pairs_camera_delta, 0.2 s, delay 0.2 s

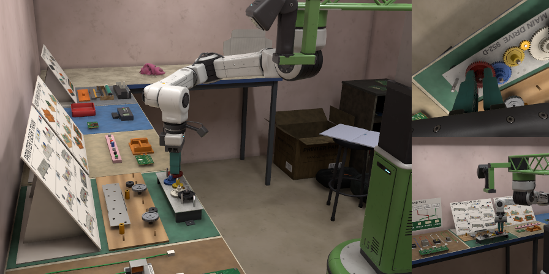R -95 98 1371, -2 94 33, -8 33 -94, 14. Base. Camera 626, 2 -94 -34

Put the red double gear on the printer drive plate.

position x=+0 y=+7 z=+2 rotation rx=+0.1 ry=+0.1 rz=-0.1 grip=+15 | base forward=+0 left=+0 turn_left=+0.0
